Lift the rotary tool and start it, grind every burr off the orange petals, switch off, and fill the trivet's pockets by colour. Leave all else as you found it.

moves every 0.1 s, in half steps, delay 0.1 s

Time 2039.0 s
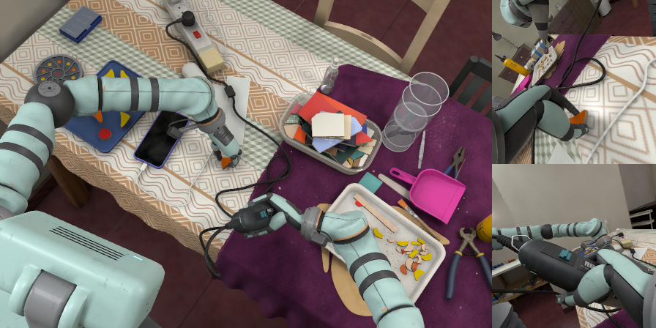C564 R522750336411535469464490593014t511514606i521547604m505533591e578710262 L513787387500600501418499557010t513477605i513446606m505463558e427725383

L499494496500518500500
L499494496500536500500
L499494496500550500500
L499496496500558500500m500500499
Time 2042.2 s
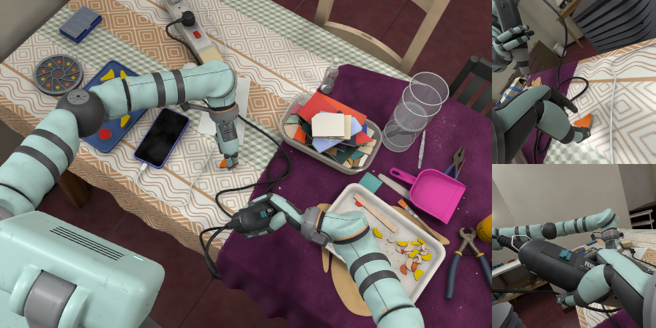C564 R522750336411535469464490593014t511514606i521547604m505533591e578710262 L513782386500600500462500593019t513483605i513439605m505463562e442726379

hold
Lt504498500i500497501m500500501
Lt523488498i501484500m499501513
Lt540470488i503465494m498476538
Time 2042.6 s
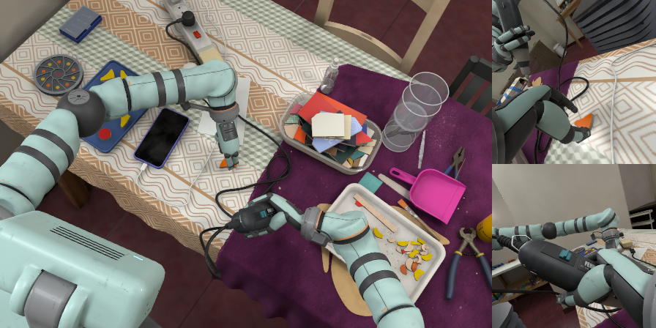C564 R522750336411535469464490593014t511514606i521547604m505533591e578710262 L513782386500600500463500593019t514483605i513438605m505463562e442726379

Lt539454474i506449479m498432537
Lt518447464i507462480m499415512
Lt496456467i507480486m500435489
Lt488474481i504493493
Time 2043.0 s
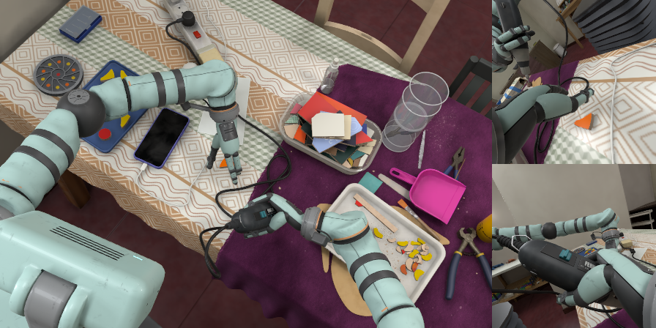C564 R522750336411535469464490593014t511514606i521547604m505533591e578710262 L513782386500600500463500593030t560440582i518389591m503405605e442726379

Lt491490493i502498499m500492494
Lt495502504i502504504m500515509
Lt493509511i502515512m501563511
Lt487515514i502519514m501586480
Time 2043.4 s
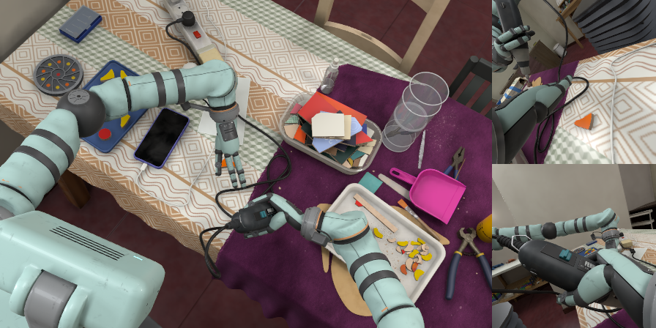C564 R522750336411535469464490593014t511514606i521547604m505533591e578710262 L513782386500600500463500593018t548417567i523386588m503387598e442726379

Lt481516511i501515510m501566451
Lt486511505
Lt491504501i500507503
Lt497502500m500500493
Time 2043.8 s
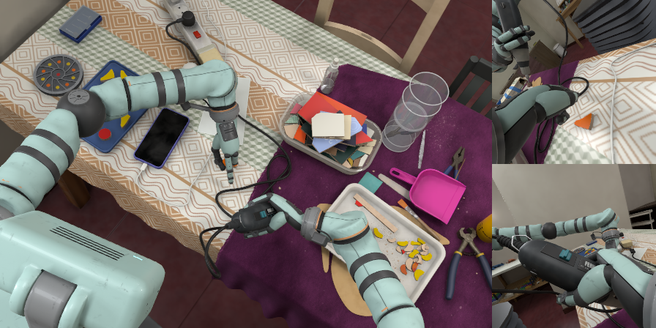C564 R522750336411535469464490593014t511514606i521547604m505533591e578710262 L513782386500600500463500593000t529433579i524403600m505466557e442726379

Lt499502500
L496496498500496503500
L494496500500490506500
L491496505495480510500
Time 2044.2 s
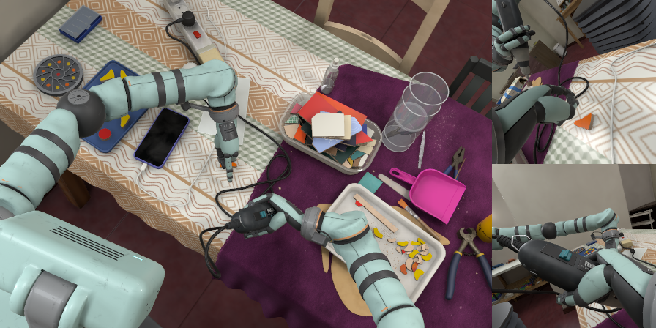C564 R522750336411535469464490593014t511514606i521547604m505533591e578710262 L513782387499600500461500592000t528434579i524407602m505466554e442726379

L486496512492468515500e499508498
L483496514491458518500e493508501
L482494516491454521500
L479494515490452522500
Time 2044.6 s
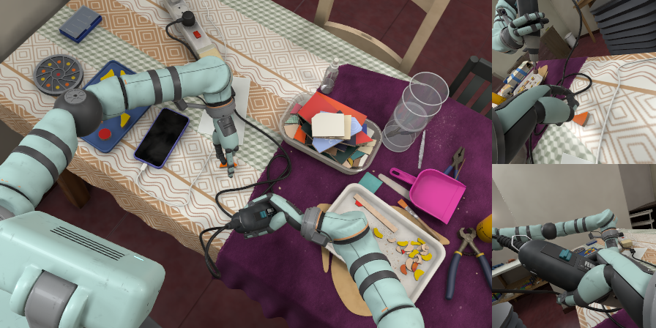C564 R522750336411535469464490593014t511514606i521547604m505533591e578710262 L511782389489599493442499581000t528435579i524407602m505466554e440726380

L479496515490452522500
L480496517490454522500
L482496516491456521500
L483496511493462516500
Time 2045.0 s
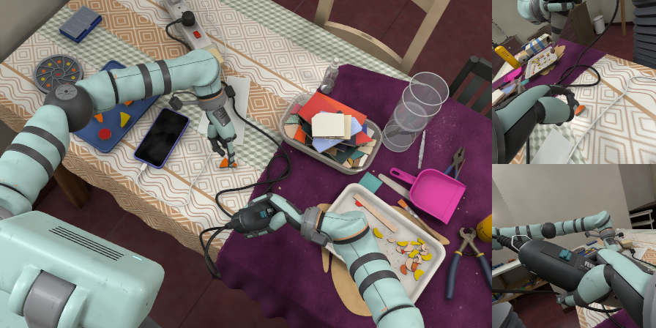C564 R522750336411535469464490593014t511514606i521547604m505533591e578710262 L506782393476595478415491552000t528435579i524407602m505466554e435724382

L488496508495474512500
L493496504498486507500
L496496498
hold
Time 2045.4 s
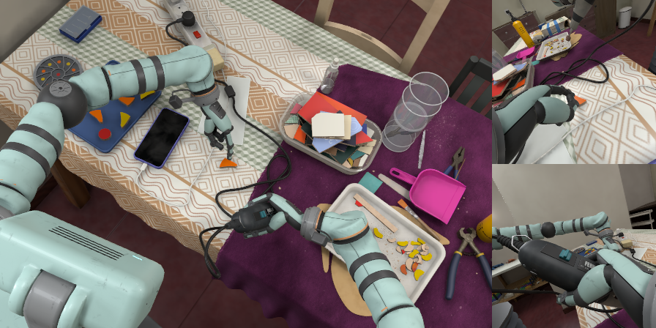C564 R522750336411535469464490593014t511514606i521547604m505533591e578710262 L504782395473592470408486537000t528435579i524407602m505466554e433724382

hold
hold
hold
hold
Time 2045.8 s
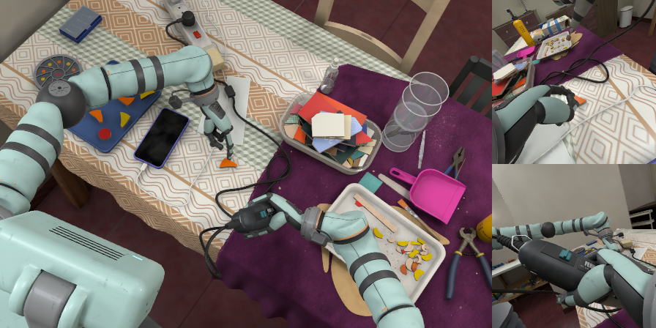C564 R522750336411535469464490593014t511514606i521547604m505533591e578710262 L504782395473592470408486537000t528435579i524407602m505466554e433724382

hold
hold
R494496502502502499500 L500504497499500498500
R489498509502504499500 L502514499
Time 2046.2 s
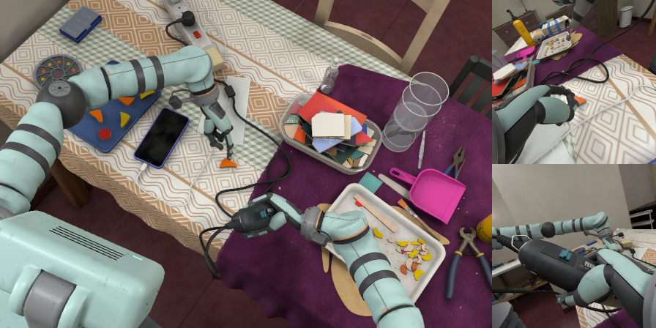C564 R522750336411535469464490593014t511514606i521547604m505533591e578710262 L504782395473592470408486537000t528435579i524407602m505466554e433724382

R483500520503508500500 L500516500
R476502528503512500500 L499514498
R471504530501514502500 L499514498
R469504532503516500500 L497512497
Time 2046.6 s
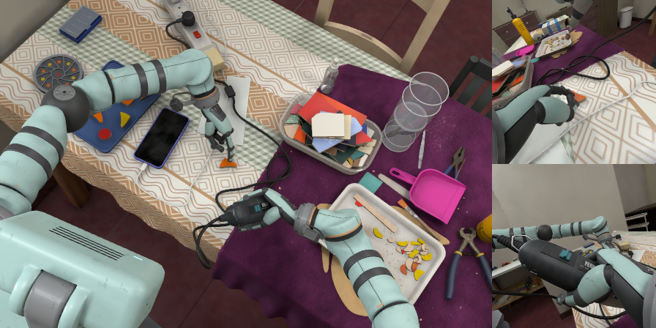C564 R518751342409534476471489595014t511514606i521547604m505533591e577713265 L504786395474592470408487538000t528435579i525407602m505466554e435726381

R470504533503516500500 L496512495
R472504535503516500500 L497514497
R470506536503516500500 Li497504502
R470506536504516502500
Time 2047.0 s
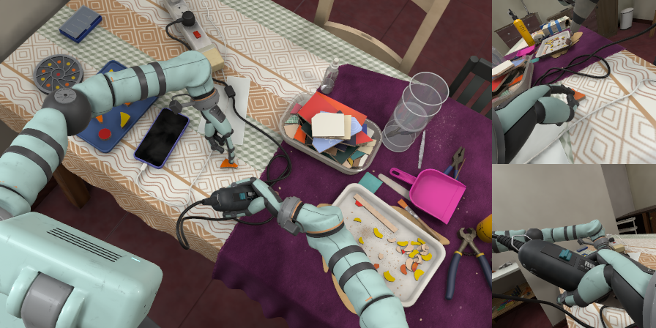C564 R511753350407534487481487597014t511514606i521547604m505533591e575717269 L504787395476592469408489537000t528435579i528404600m505466554e435728381

R472504535504516502500
R473504533503516500500 Li495506503
R472504535503516500500 Li494506503
R472504535503516500500 Li494507503
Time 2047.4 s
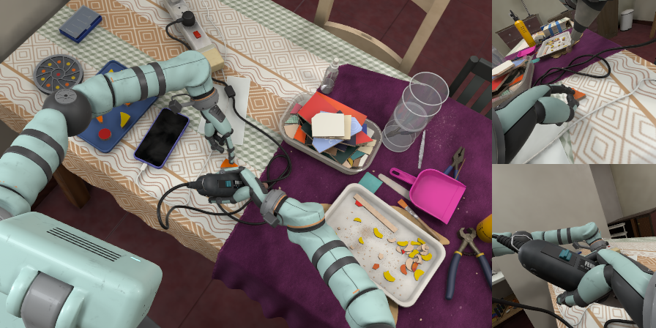C564 R505755358405533498493485599014t511514606i521547604m505533591e572723273 L504787395477592468408490537000t528435579i529404600m505466554e435728381

R472504532503514500500 Li493508503
R473504530503514500500 Li492508503
R479504525503510500500 Li492509504
R486504517501506502500 Li492509504
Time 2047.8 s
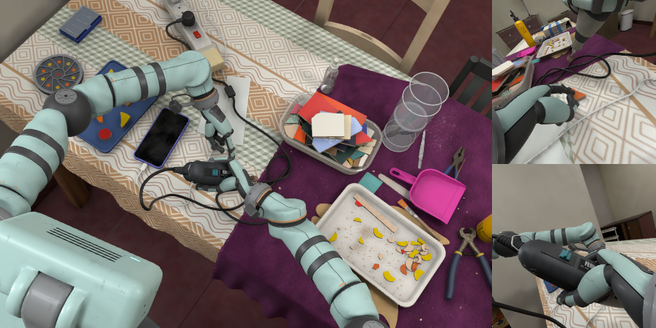C564 R499757365405532507501483598014t511514606i521547604m505533591e569728276 L505787395477592468408490538000t528435579i528405600m505466554e435728381

R489504512500504500500 Li491510504
R492504509 Li491511504
R494506508 Li490512504
R494506508
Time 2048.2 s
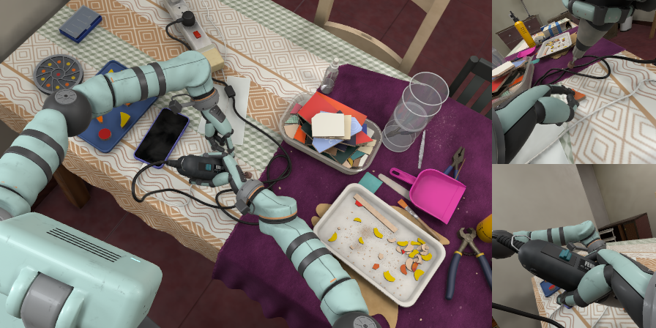C564 R497759368405531510504482598014t511514606i521547604m505533591e566731278 L505787395477592468408490538000t528435579i527405601m505466554e435728381

R494504508 Li490513503
R496504508 Li490513503
R496506508 L494512500
R494506508 Li490513504
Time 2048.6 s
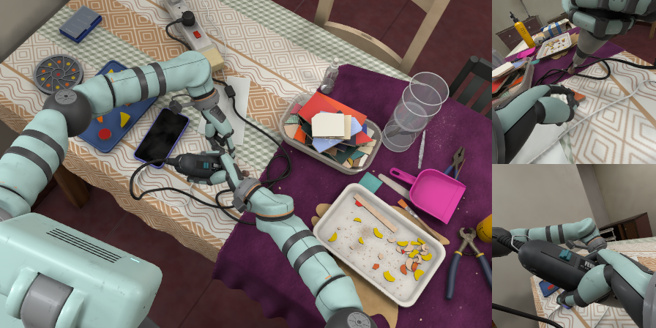C564 R495761370405531510504482598014t511514606i521547604m505533591e563732280 L505787395477592468408490538000t528435579i526406601m505466554e436728381

R494504508 Li490512504
R494504508 Li490513504
R495506510 Li490514504
R495504510 Li490515504
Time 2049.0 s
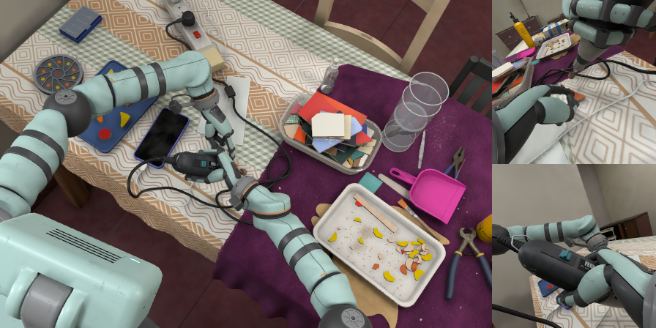C564 R494763372405531510504482598014t511514606i521547604m505533591e561734282 L505787395477592468408490538000t528435579i525405601m505466554e435728381

R497502505
R497500503 Li489516504
R498498501
Li489516504
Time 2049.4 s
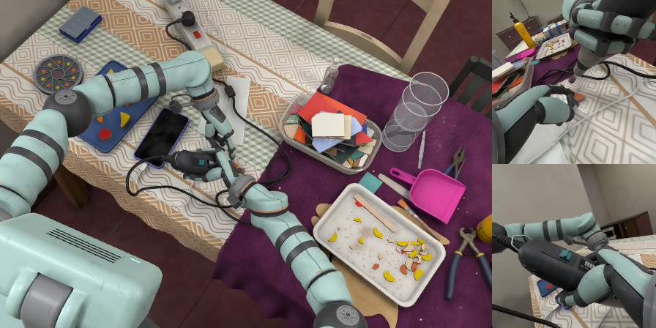C564 R493764373405531510504482598014t511514606i521547604m505533591e560734283 L505787395477592468408490538000t528435579i525406601m505466554e436728381

Li490517504
hold
Li490518505
hold
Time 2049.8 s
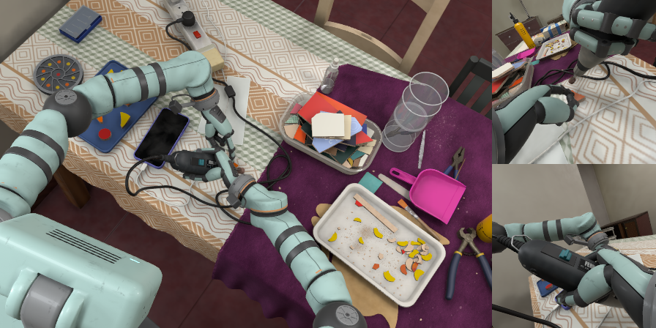C564 R493764374405531510504482598014t511514606i521547604m505533591e560734283 L505786394477592468408491538000t528435579i524406601m505466554e436728381

R501496502
Li490518504
R501498502 Li490517504
Li492516503
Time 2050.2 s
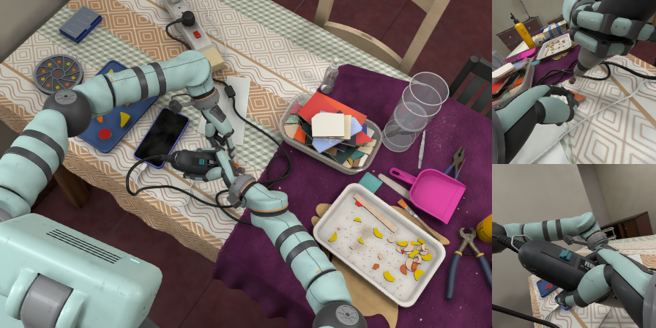C564 R493764374405531510504482598014t511514606i521547604m505533591e560734283 L505786395478592468408491538000t528435579i523408602m505466554e436728381

hold
R500496500
Li493515503
hold
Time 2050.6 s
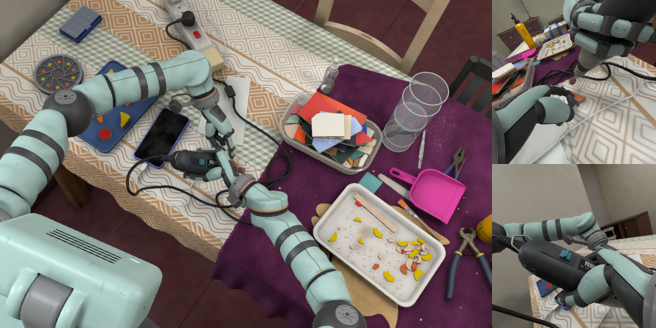C564 R493764374405531510504482598014t511514606i521547604m505533591e560734283 L505786395478592468408491538000t528435579i523409602m505466554e435728381

R498500504
R498506510499502498500
R496508514 Li494514503
R493508514500502497500
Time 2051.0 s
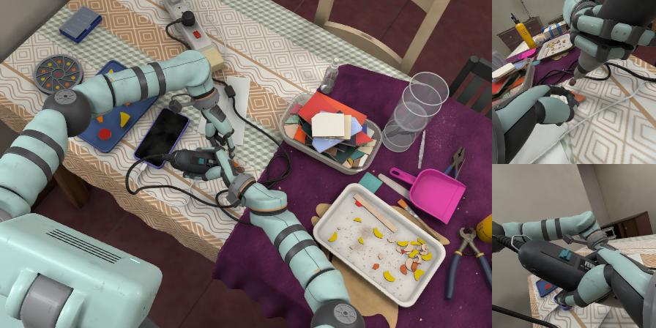C564 R493765375406531510505482598014t511514606i521547604m505533591e559735284 L505786395478592468408491538000t528435579i523409602m505466554e435728381

R493506511
R497502505
R498498504
R498498501 Li494514503
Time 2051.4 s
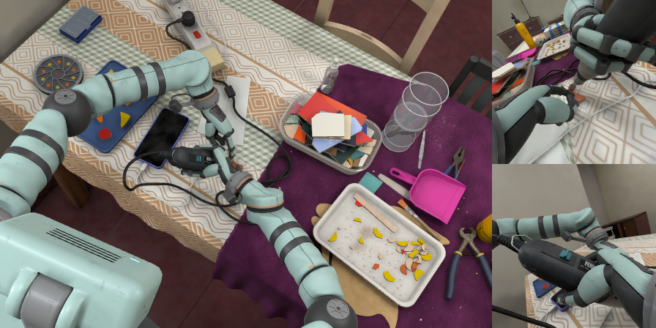C564 R492767377406532511506482598014t512514606i521547604m505533591e557736286 L505786395478592468408491538000t528435579i523408602m505466554e435728381

R498498501
hold
hold
hold
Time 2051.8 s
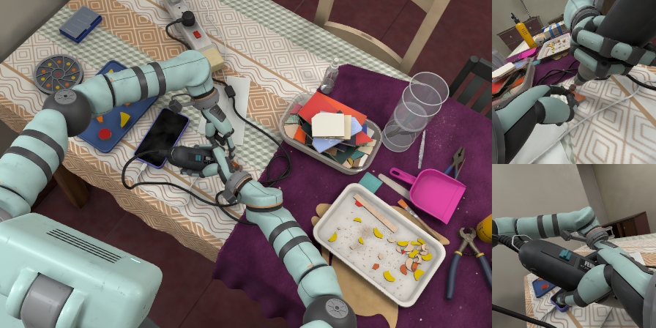C564 R492768378406532511506482598014t512514606i521547604m505533591e557736286 L505786395478592468408491538000t528435579i523408602m505466554e435728381

hold
hold
Li494513504
hold
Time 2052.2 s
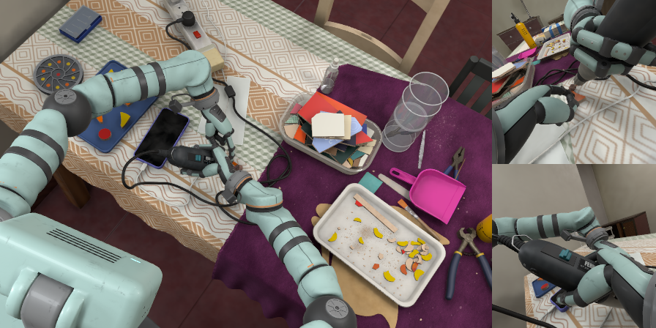C564 R492768378406532511506482598014t512514606i521547604m505533591e557736286 L505786395478592468408491538000t528435579i523408602m505466554e435728381

Li495513504
hold
R502494499500498500500 Li495513503
Li494512503
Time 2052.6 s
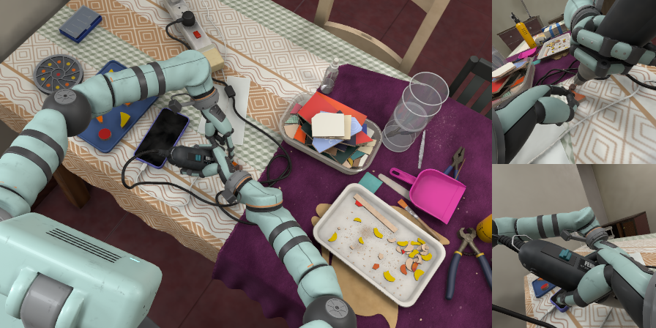C564 R492768378406532511506483598014t512514606i521547604m505533591e557736286 L505786395478592468408491538000t528435579i524408602m505466554e435728381

R499496498 Li494512503
Li494513503
hold
hold
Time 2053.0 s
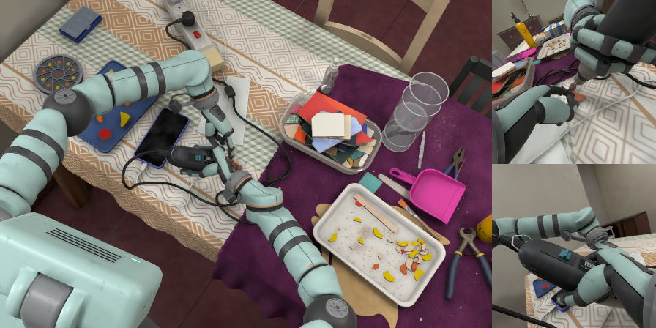C564 R491767377406532511506483598014t512514606i521547604m505533591e557736286 L505786395478592468408491537000t528435579i524408602m505466554e435728381

hold
hold
hold
hold
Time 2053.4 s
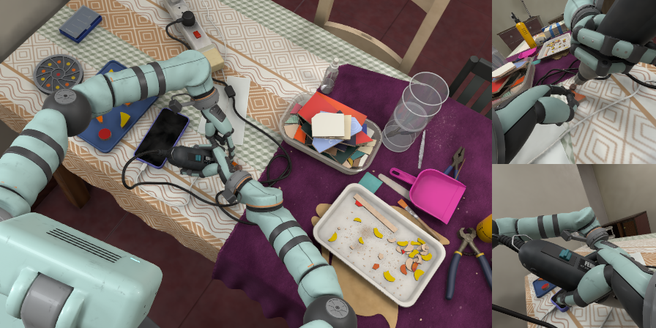C564 R492767377406532511506483598014t512514606i521547604m505533591e557736286 L505786395478592468408491537000t528435579i524408602m505466554e435728381

hold
hold
hold
Li494512503
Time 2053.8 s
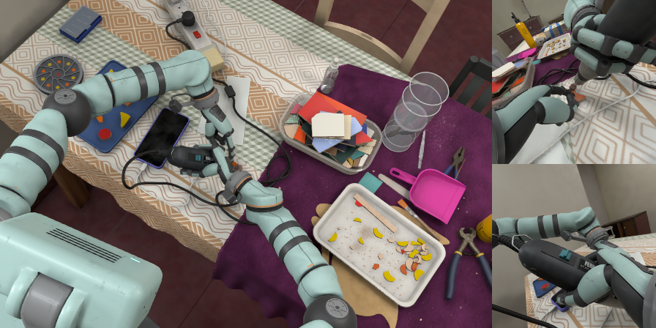C564 R492767377406532511506483598014t512514606i521547604m505533591e557736286 L505786395478592468408491537000t528435579i524408602m505466554e435728381

R503496500
hold
hold
hold
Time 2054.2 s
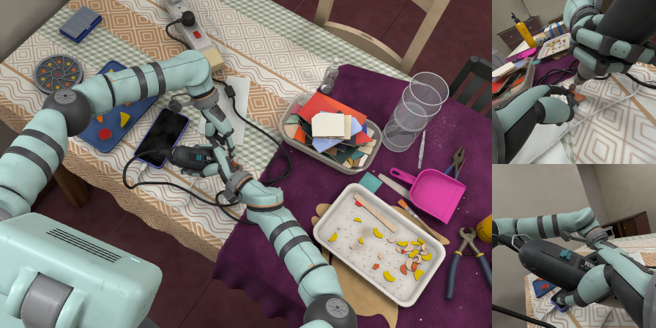C564 R492767378406532511506483598014t512514606i521547604m505533591e557736286 L505786395478592468408491537000t528435579i524408602m505466554e435728381

hold
hold
hold
hold
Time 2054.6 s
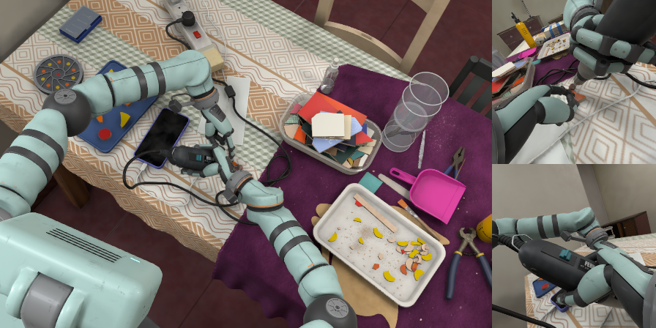C564 R492767378406532511506483598014t512514606i521547604m505533591e557736286 L505786395478592468408491537000t528435579i524408602m505466554e435728381

hold
hold
hold
hold
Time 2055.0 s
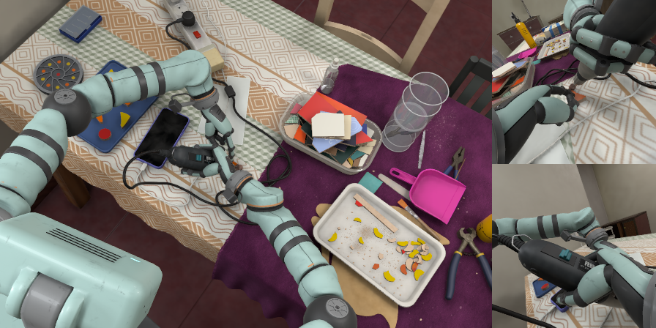C564 R492767378406532511505483598014t512514606i521547604m505533591e557736286 L505786395478592468408491537000t528435579i524408602m505466554e435728381

hold
hold
hold
hold
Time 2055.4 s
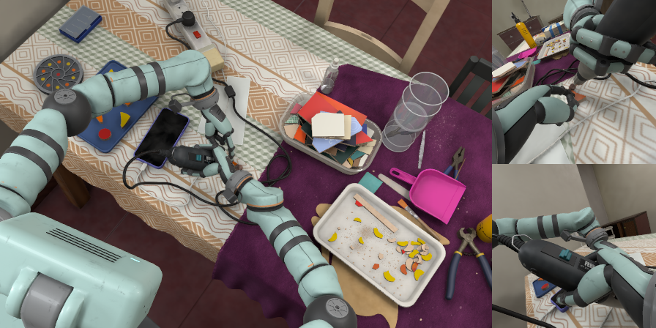C564 R492767378406532511505483598014t512514606i521547604m505533591e557736286 L505786395478592468408491537000t528435579i524408602m505466554e435728381

Li495512503
hold
hold
R499496498
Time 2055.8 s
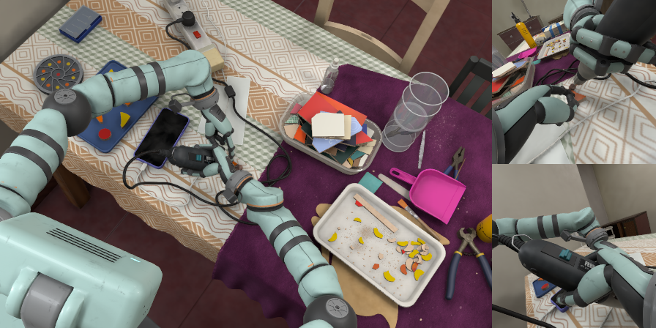C564 R492767378406532511505483598014t512514606i521547604m505533591e557736286 L505786395478592468408491537000t528435579i524408602m505466554e435728381

hold
Li494511503
hold
hold
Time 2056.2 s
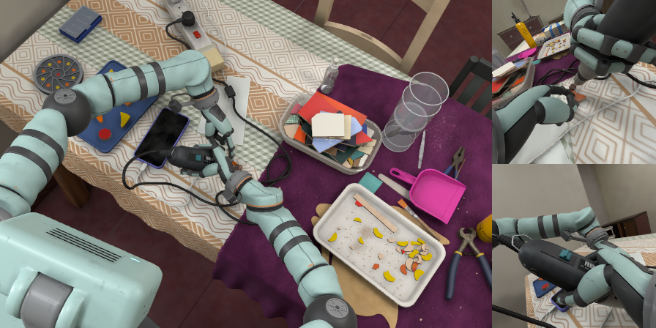C564 R492767377406532511505482598014t512514606i521547604m505533591e557736286 L505786395478592468408491537000t528435579i524408602m505466554e435728381

hold
hold
hold
hold
